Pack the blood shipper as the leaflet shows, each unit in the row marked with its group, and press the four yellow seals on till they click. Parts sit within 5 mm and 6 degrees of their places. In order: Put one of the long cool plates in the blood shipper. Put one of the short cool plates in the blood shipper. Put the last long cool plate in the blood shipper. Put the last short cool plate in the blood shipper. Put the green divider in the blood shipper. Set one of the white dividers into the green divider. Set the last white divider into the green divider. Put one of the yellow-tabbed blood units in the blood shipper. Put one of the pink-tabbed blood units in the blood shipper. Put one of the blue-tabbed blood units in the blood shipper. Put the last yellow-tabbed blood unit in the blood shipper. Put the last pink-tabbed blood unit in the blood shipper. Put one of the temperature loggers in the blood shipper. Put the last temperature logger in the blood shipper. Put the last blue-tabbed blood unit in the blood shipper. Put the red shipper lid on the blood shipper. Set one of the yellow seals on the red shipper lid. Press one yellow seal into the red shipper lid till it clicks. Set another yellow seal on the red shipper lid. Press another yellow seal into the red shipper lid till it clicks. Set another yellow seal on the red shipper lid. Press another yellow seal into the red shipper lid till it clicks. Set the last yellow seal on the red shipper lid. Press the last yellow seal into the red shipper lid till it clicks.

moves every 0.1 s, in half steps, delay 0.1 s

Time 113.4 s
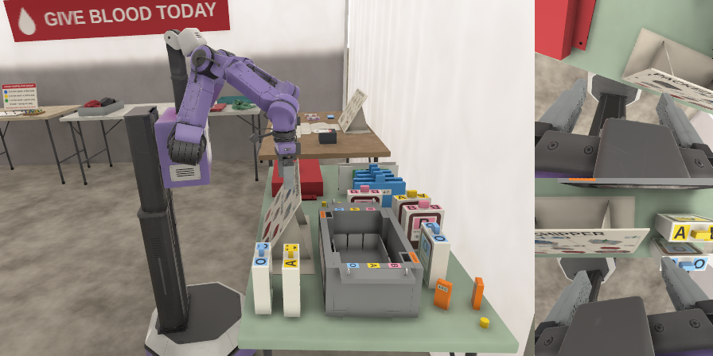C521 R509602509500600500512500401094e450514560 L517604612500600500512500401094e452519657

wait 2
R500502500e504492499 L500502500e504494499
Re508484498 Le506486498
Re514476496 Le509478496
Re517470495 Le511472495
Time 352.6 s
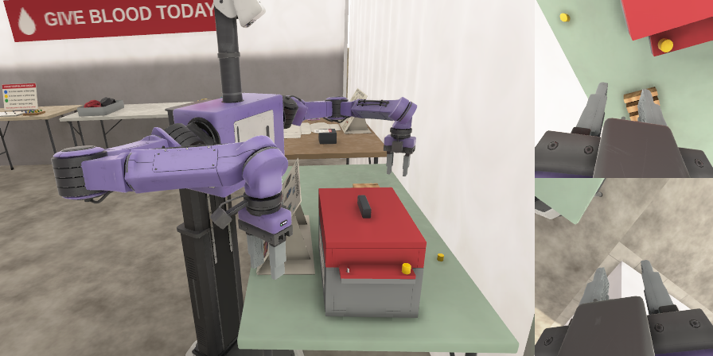C521 R495603399500600500572500430045e412552410 L608617547498600497413500548042e566568623

L548578439492454501500e525544448
L549578439492454501500e523546445
L549580439492456499500
L549580439492456499500
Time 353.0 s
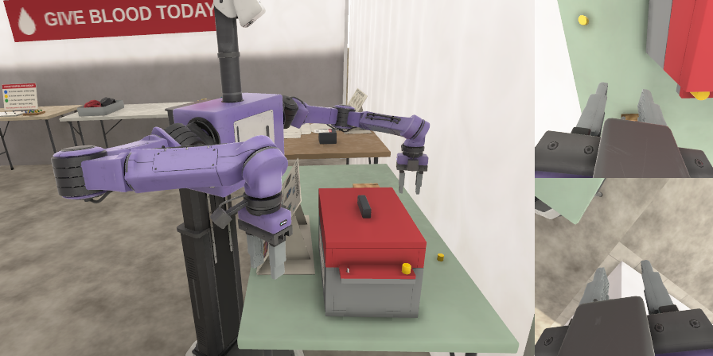C521 R495603399500600500572500430045e412552410 L617632536498600491402499520042e572577611

L548578439492454499500
L549578441490454499500
L549578441490454497500e510542436
L549580441492454497500e505544433
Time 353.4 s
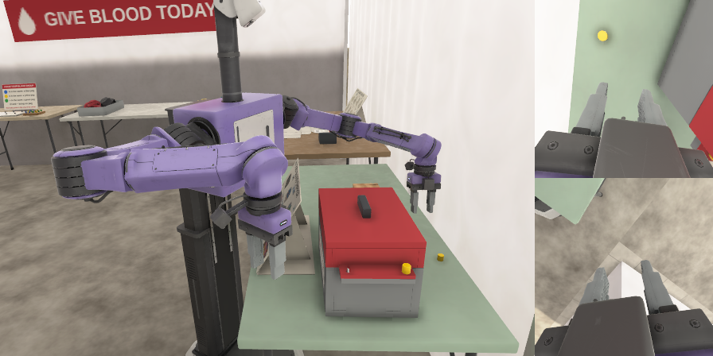C521 R495603399500600500572500430045e412552410 L624644527500599487400499497042e575582603

L549580441492454497500
L549580443492454497500
L546580448491456495500
L537574459493464495500
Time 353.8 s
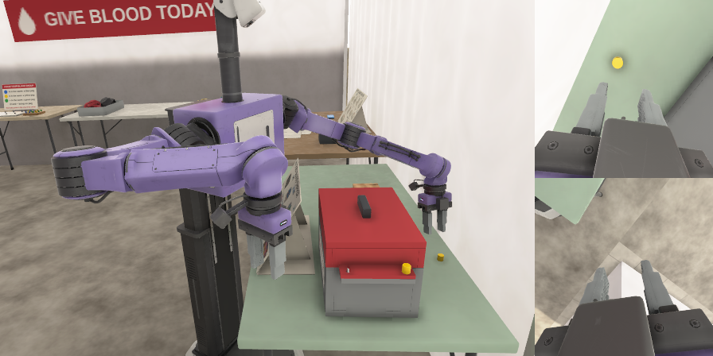C521 R495603399500600500572500430045e412552410 L633658517504598483404499471042e576589590

L526566470495472495500e491528447
L516542484
L507522493
hold
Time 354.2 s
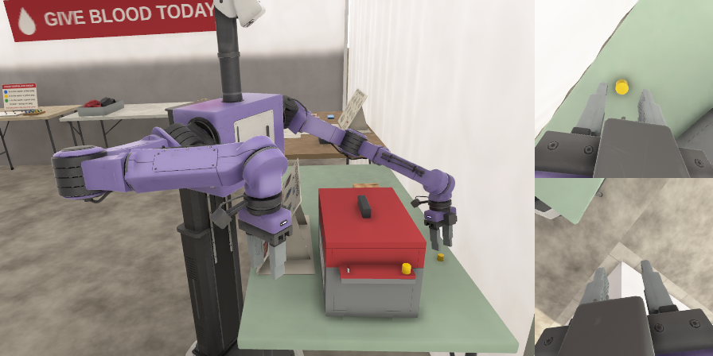C521 R495603399500600500572500430045e412552410 L637668512509598482410500456042e575593580

hold
L500498500500498500500
hold
hold
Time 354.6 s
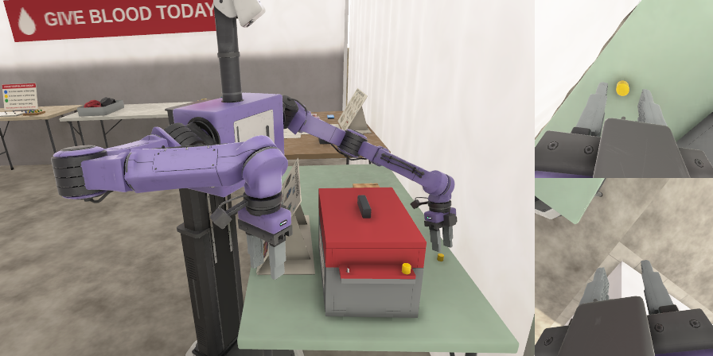C521 R495603400500600500572500430045e412552410 L637668512510598482410500456042e574594580

hold
L500522500500502500500
L502544500
L500556500
L502550500
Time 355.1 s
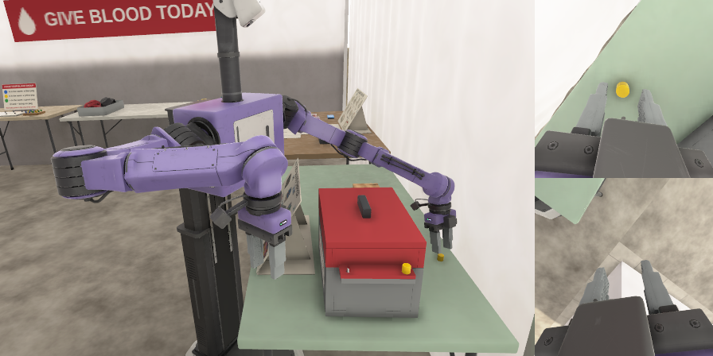C521 R495603400500600500572500430045e412552410 L637673512509598482410500456042e574595577

L500532500
L500518500
hold
hold
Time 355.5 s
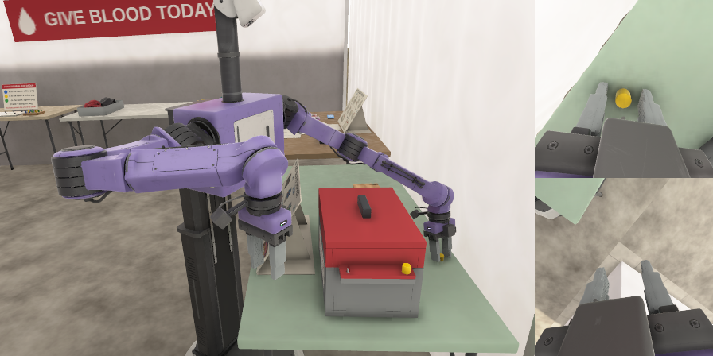C521 R495603399500600500572500430045e412552410 L637678511509598482410500456042e573596574

hold
L500500500500500500460
L500500502500500500460
L500500502500500500469
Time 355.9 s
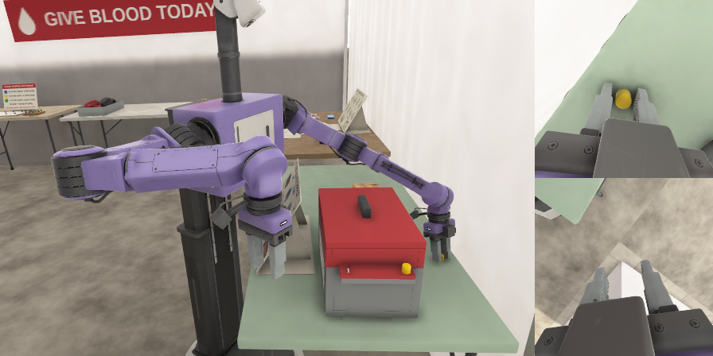C521 R495603399500600500572500430045e412552410 L637678511509598482410500456019e573596574

hold
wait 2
L500488500
L500474500
L500448500e508488529
